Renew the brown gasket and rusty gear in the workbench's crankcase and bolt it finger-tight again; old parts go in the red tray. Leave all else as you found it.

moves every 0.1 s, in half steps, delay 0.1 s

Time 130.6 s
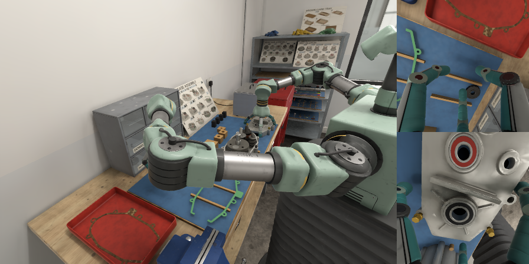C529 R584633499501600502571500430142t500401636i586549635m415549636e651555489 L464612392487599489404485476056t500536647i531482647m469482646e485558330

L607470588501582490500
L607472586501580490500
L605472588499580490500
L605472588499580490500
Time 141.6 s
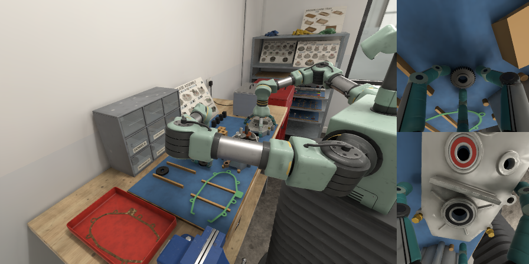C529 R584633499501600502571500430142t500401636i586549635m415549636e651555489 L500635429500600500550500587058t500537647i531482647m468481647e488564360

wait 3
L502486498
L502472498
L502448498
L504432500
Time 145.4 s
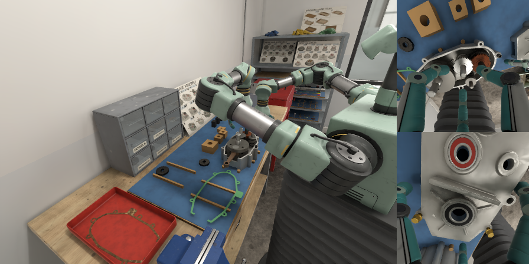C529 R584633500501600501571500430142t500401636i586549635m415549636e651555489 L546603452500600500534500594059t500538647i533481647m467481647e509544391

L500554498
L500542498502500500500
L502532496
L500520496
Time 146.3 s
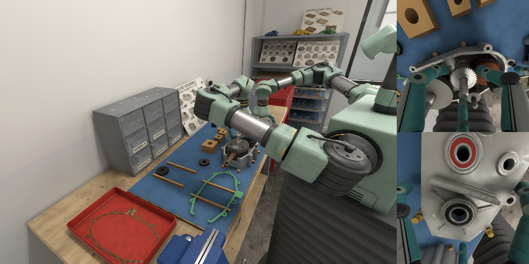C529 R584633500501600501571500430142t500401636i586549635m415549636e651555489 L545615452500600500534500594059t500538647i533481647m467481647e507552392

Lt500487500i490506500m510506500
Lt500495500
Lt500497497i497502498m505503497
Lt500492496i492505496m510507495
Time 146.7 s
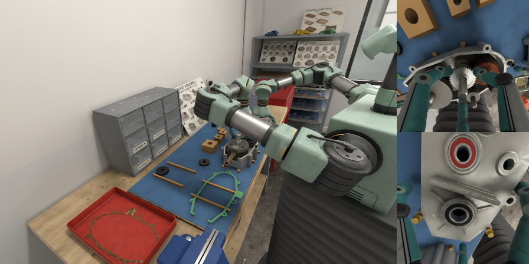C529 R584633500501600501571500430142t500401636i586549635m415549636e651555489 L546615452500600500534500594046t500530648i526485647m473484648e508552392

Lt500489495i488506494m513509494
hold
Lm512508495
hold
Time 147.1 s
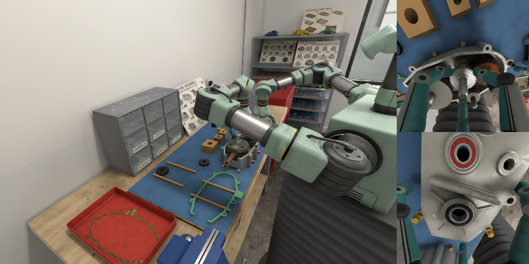C529 R584634500501600501571500430142t500401636i586549635m415549636e651555489 L546615452500600500534500594044t500530646i525485646m473484646e508552392

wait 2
L500484496
L500468496
L502442496
L500426496
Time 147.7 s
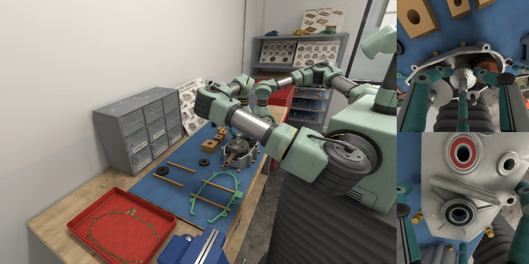C529 R584634500501600501571500430142t500401636i586549635m415549636e651555489 L546612452500600500534500594044t500530646i525485646m473484646e508551392

L498416496
L488420493
L461440486500504500500
L429466476500508500500
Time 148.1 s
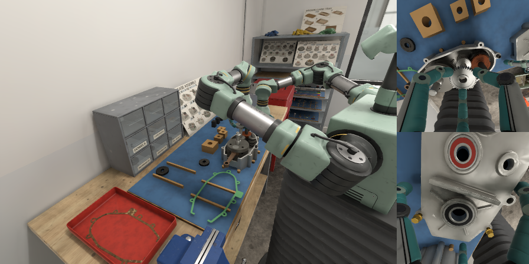C529 R584633500501600501571500430142t500401636i586549635m415549636e651555489 L545599452500600501534500594044t500529646i525485646m473484646e510543390

L404492466500510500500
L392510460500512500500
L391532452500512500500
L391548444500512500500m512509495
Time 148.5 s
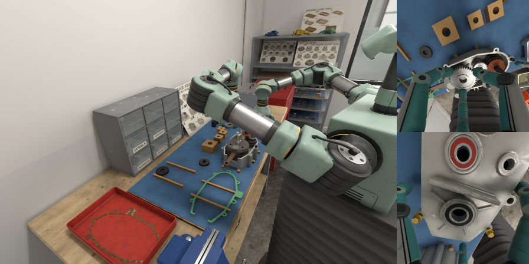C529 R584633500501600501571500430142t500401636i586549635m415549636e651555489 L527599446500600501541500591044t500529646i525485646m473484646e502542379

L393566438500512500500e444554431
L398574434500510500500
L406576434500510502500
L417570441500508502500
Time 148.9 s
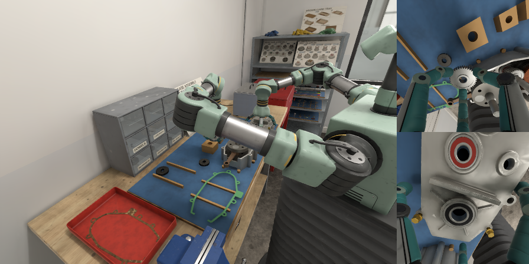C529 R584634499501600501571500430142t500401636i586549635m415549636e651555489 L511610436500600501546499589044t500530646i525485646m473485646e494548369

L437552454500508502500
L458534469
L479516483
hold
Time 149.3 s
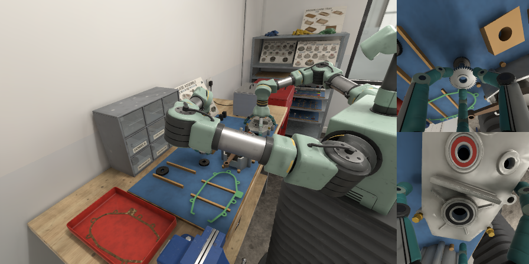C529 R584633499501600502571500430142t500401636i586549635m415549636e651555489 L500619429500600500550500587044t500530646i525485646m473485646e489555359

hold
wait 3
L504496500
L506496500
hold
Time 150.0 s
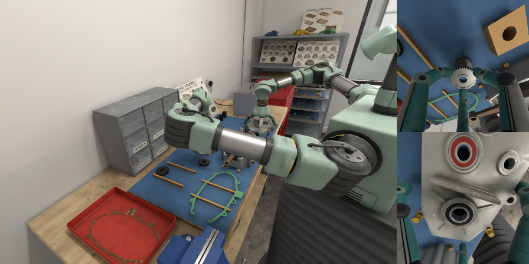C529 R584633499501600502571500430142t500401636i586549635m415549636e651555489 L499619429499600500549500587044t500530646i525485646m473485646e489555358

L504496498i490506496m513509494
hold
hold
L500504498
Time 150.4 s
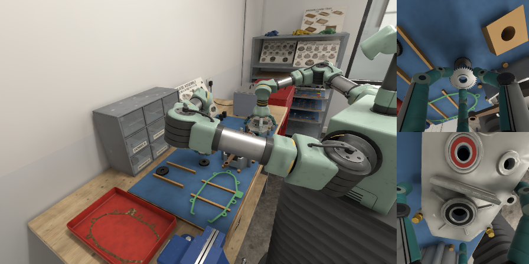C529 R584633499501600502571500430142t500401636i586549635m415549636e651555489 L500619429499600500549500587044t500530646i525486646m473485646e489555359

L500516498500500498500
L500534498
L500548498
L502548498
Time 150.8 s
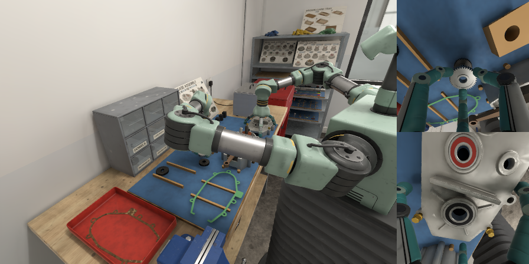C529 R584633499501600502571500430142t500401636i586549635m415549636e651555489 L499623429500600500549500587044t500530646i526486646m473485646e488557359

L502542498
L502528498
L502520498
L502510498
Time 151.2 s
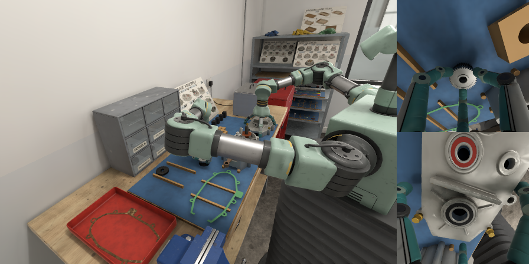C529 R584633499501600502571500430142t500401636i586549635m415549636e651555489 L499631429500600500549500587044t500530646i526486646m473485646e488562359

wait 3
L502498498t500492498i492504498m509507497
Lt500497499i497502499m503502499
Lt500501500i501500500m499500500
Lt500502500i502499500m498499500
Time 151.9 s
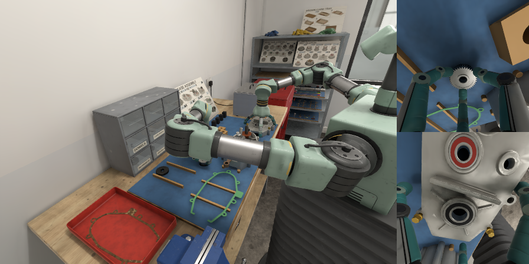C529 R584633499501600502571500430142t500401636i586549635m415549636e651555489 L499632429500600500549500587045t500530646i526485646m473485646e488563359

Lt500503500i503498500m498499500
Lt500504500i504498500m497498500
Lt500507500i506496500m494496500
Lt500506500m495497500
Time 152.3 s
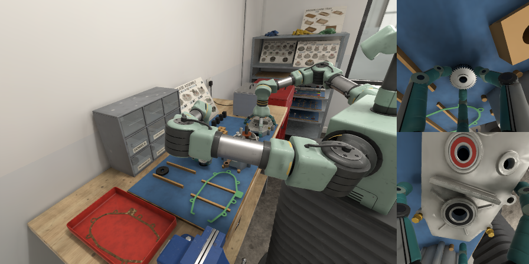C529 R584633499501600502571500430142t500401636i586549635m415549636e651555489 L499632429500600500549500587051t500534647i529484646m470483646e488563359

Li504497500
hold
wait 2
L502486498t500498500i498501500m503501500
L502472498t500494499i493504499m507504499
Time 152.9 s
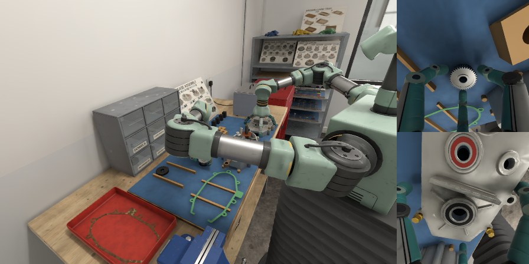C529 R584633499501600502571500430142t500401636i586549635m415549636e651555489 L499632429500600500549500587063t500540647i534480646m465480646e488563359

L502452500t500498500i498501500m502501500
L506440502500502500500i500500501m499500500
L516430509500506500500
L531426518500512500500t500501500
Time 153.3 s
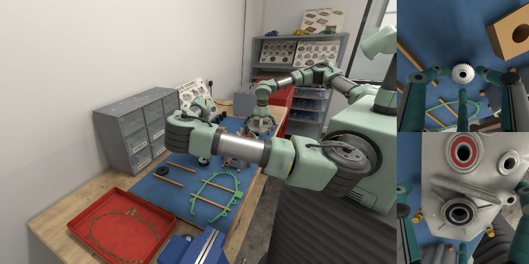C529 R584633499501600502571500430142t500401636i586549635m415549636e651555489 L500626429500600500550500587056t500536646i531482646m469482646e488559359

L554422531500520500500t500501500
L574420544500526500500
L587420553500530500500
L591424555500532500500
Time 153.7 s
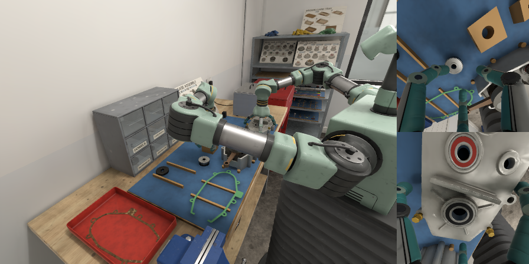C529 R584633499501600502571500430142t500401636i586549635m415549636e651555489 L507613434500600500558499581059t500538646i532481647m467481646e491551364

L593432555500532500500
L595440554500532500500
L597454552500534500500
L601466552500536500500
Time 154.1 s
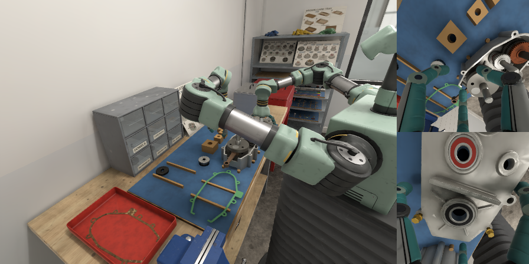C529 R584633500501600502571500430142t500401636i586549635m415549636e651555489 L522602444500600500572500569059t500538646i532481647m467481646e500543376

L605480550500538500500
L607488552500538500500
L603496548500536500500
L596500544502532498500
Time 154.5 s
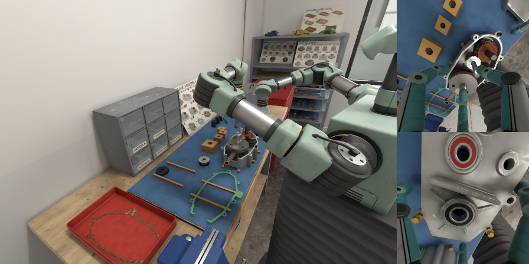C529 R584633500501600502571500430142t500401636i586549635m415549636e651555489 L540597453500600500586500552059t500538646i532481647m467481646e510539389

L572500530502524498500
L549500519502518498500
L524498507
hold
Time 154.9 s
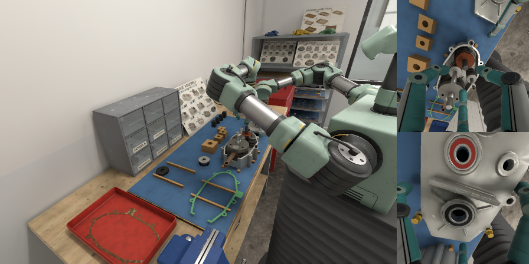C529 R585634500501600501571500430142t500401636i586549635m415549636e651555489 L554598460500600500593500537059t500538646i532481647m467481646e519539398

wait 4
L498498496
hold
hold
L498508496
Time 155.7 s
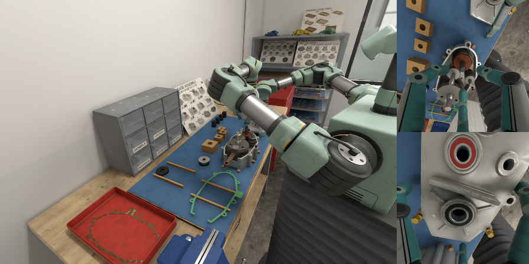C529 R584633500501600501571500430142t500401636i586549635m415549636e651555489 L555598460501600500594499535059t500538646i532481647m467481646e520539399

L498522496
L498544496
L498558496500500502500
L498566496
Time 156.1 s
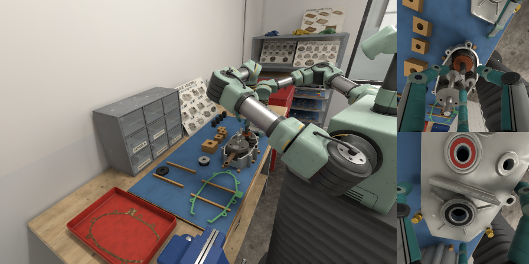C529 R585633500501600501571500430142t500401636i586549635m415549636e651555489 L555603460501600500594500535059t500538646i532481647m467481646e519541399

L498562496
L498554496
L498544496500498500500
L500536496
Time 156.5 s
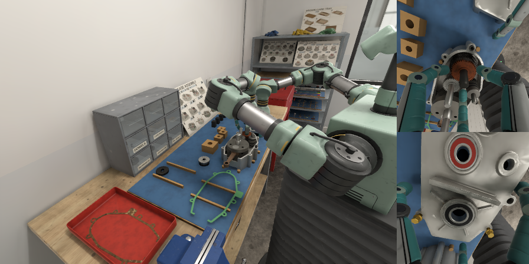C529 R584634500501600501571500430142t500401636i586549635m415549636e651555489 L554613460500600500594500535059t500538646i532481647m467481646e517548400

L500528496
L500516498
hold
hold
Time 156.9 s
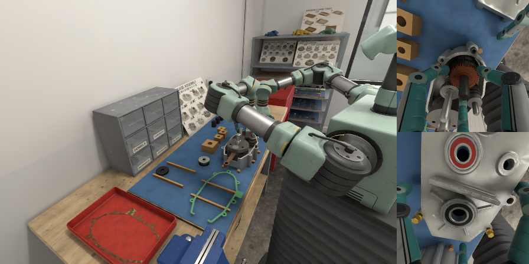C529 R584633500501600501571500430142t500401636i586549635m415549636e651555489 L554618460500600500593500536059t500538646i532481647m467481646e517551401

L500498496
hold
Lt500496500i496503499m503502500
Lt500488500i489506499m510505500
L502496498t500488500i489506500m510505500
Lt500499500i499500500m504502500
Lt500496497i495504497m503502498
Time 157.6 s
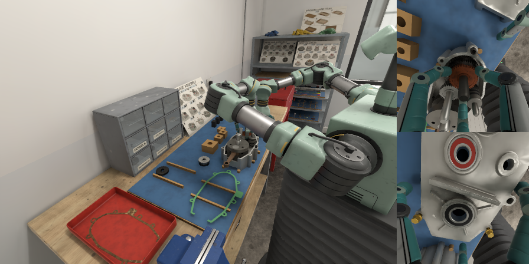C529 R585633500501600501571500430142t500401636i586549635m415549636e651555489 L555618460500600500593500536049t500533648i528483647m472484647e517552401

Lt500492496i490508495m508506496
Lt500488496i486510494m512507495
Li488509495m511507496
hold
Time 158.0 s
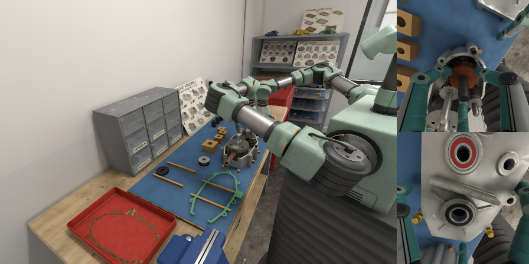C529 R584634500501600501571500430142t500401636i586549635m415549636e651555489 L555618460500600500593500536048t500533646i527484646m473484646e517552401

hold
hold
L502494496
hold
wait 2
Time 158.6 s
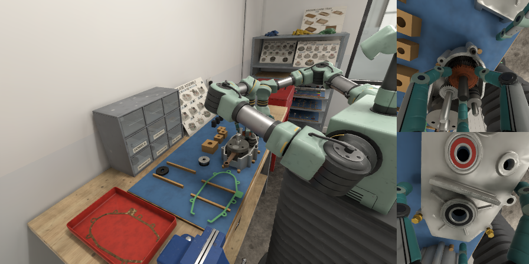C529 R584634500501600501571500430142t500401636i586549635m415549636e651555489 L555618460500600500593500536048t500533646i527484646m473484646e517551401

L500484496
L500468496
L500444496
L500426496
L500412496
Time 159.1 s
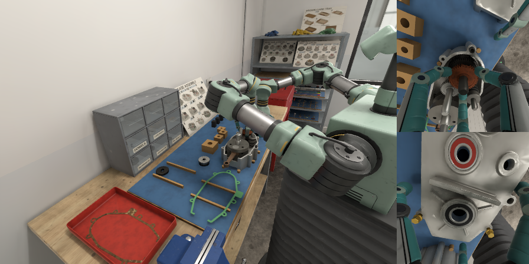C529 R584634500501600501571500430142t500401636i586549635m415549636e651555489 L555614460500600500593500536048t500533646i527484646m473484646e517549401

L498412496
L485424489500496500500
L465442478500492500500
L430466462500484500500
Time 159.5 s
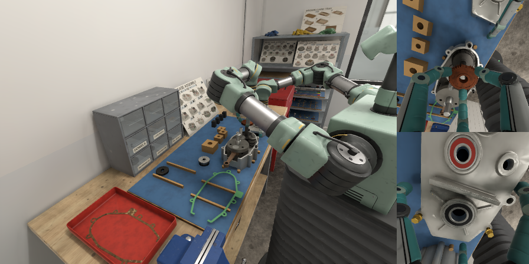C529 R585633500501600501571500430142t500401636i586549635m415549636e651555489 L555600460500600500593500536048t500533646i527484646m473484646e519540399

L401484448500478500500e436504436
L383498437500474500500i489510495
L382504431500472500500
L386506425500472500500
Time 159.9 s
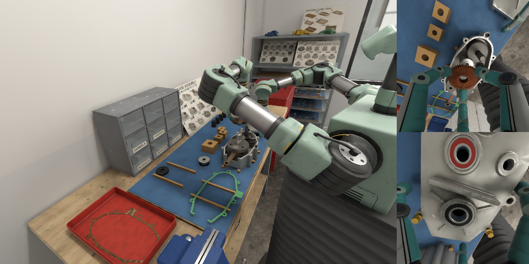C529 R584633500501600501571500430142t500401636i586549635m415549636e651555489 L540596453500600500588500547048t500533646i527484646m473484646e510539389

L392508420500472500500
L399510412500472500500
L403514404500472500500
L408516398500472500500
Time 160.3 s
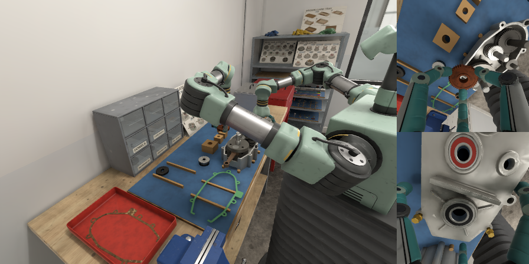C529 R584634500501600501571500430142t500401636i586549635m415549636e651555489 L521598440500600500579500561048t500533646i527485646m473484646e499541372

L410518397498472500500
L410518397498474502500
L412518397498474502500
L414518397500472502500
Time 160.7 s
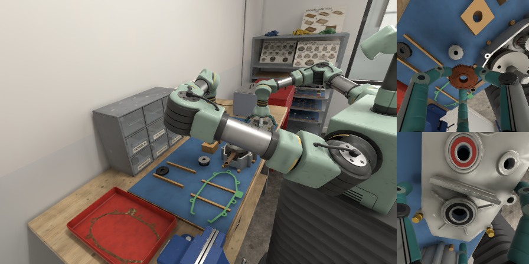C529 R584633499501600502571500430142t500401636i586549635m415549636e651555489 L505602423500600500568500573048t500533646i527485646m473484646e490544353

L414518397500472500500
L414518397500472500500
L412518397500472500500
L414518397498472500500
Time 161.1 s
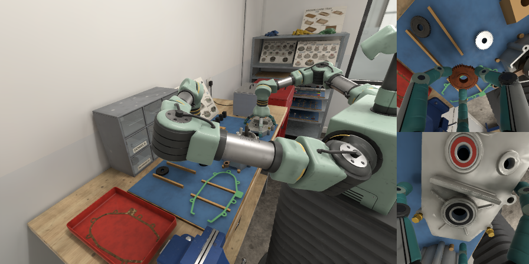C529 R584633499501600502571500430142t500401636i586549635m415549636e651555489 L490605405500600500556500583048t500533646i527485646m473484646e487549334

L414518397498472502500
L414516397498474502500
L414516397500472502500
L414518397500472500500
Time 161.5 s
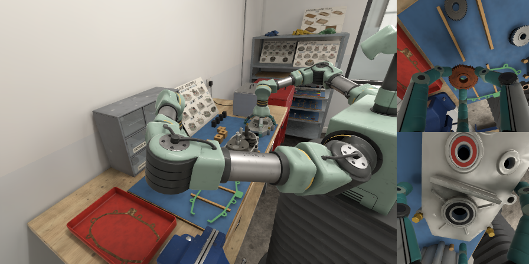C529 R584633499501600502571500430142t500401636i586549635m415549636e651555489 L472610385500600500539500592048t500533646i527485646m473484646e487555314

L414518397500472500500
L414518399500474500500
L414516399500474502500
L414516399498472502500
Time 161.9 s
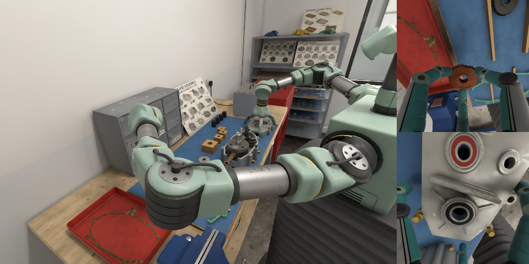C529 R584633499501600502571500430142t500401636i586549635m415549636e651555489 L459613370501600500525499597048t500533646i527485646m473484646e489559306

L414516399498472502500
L419516403498474502500
L427516412500476502500
L444510431500482502500
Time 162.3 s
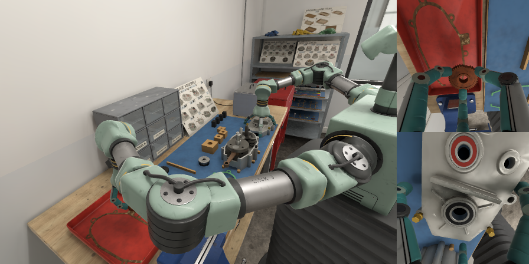C529 R584633499501600502571500430142t500401636i586549635m415549636e651555489 L443617352500600500509500600048t500533646i527485646m473484646e491563300

L463504452500488502500i489510495m510508496
L481498475
hold
L502496498
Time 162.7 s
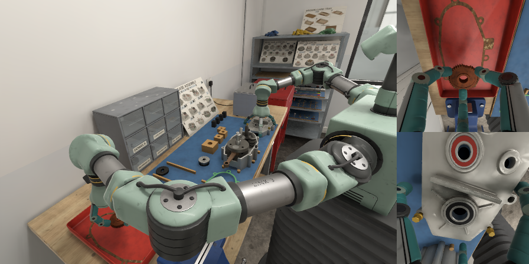C529 R584633499501600502571500430142t500401636i586549635m415549636e651555489 L435619343500600500501500600048t500533646i527485646m473485646e491564299

hold
hold
L504494500500498500500
hold
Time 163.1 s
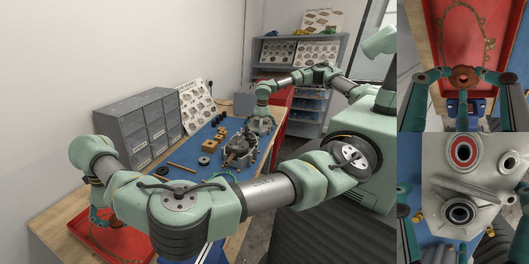C529 R584633499501600502571500430142t500401636i586549635m415549636e651555489 L435619342500600500501500600048t500533646i527485646m473485646e491564299

L504500500
L504510500
L504524498
L504540498
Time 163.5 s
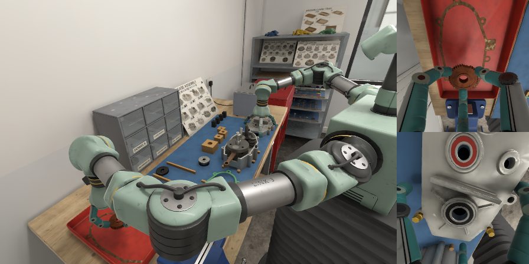C529 R584633499501600502571500430142t500401636i586549635m415549636e651555489 L435621343500600500500500600048t500533646i527485646m473485646e491565299

L506554500
L506562500
L508558502
L506546500
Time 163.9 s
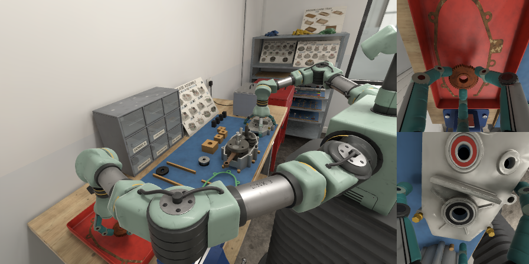C529 R584633499501600502571500430142t500401636i586549635m415549636e651555489 L435630343500600500500500600048t500533646i527485646m473485646e491567298

L506534500
L504524498
L504514498
L502506498
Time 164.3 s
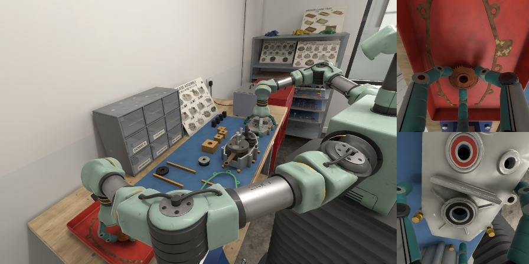C529 R584633499501600502571500430142t500401636i586549635m415549636e651555489 L436637343500600500500500600048t500533646i527485646m473485646e491569298

hold
hold
L504494500
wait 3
L506494502
hold
